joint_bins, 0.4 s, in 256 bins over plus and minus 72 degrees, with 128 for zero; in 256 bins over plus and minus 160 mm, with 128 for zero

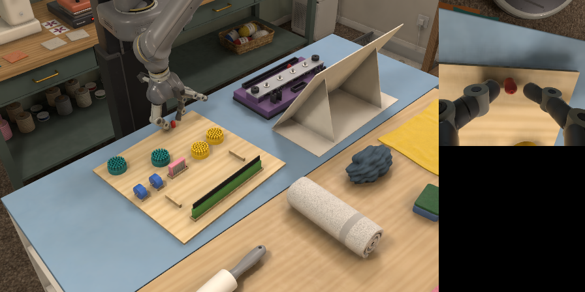R joints -37 63 -65 129 -79 -73 13, 431 -94 897, -3 14 -99, -26 95 14, 28, tips 0 -27 176, 30 124 157, 0 24 178, -30 125 157. Torso joints 848. Base. Camera 1562 -632 1808, -65 41 -64, 56 83 -4

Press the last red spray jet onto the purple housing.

128 128 128 128 128 128 128 37 128 131 128 128 128 128 128 125 128 128 128 128 128 128 128 128
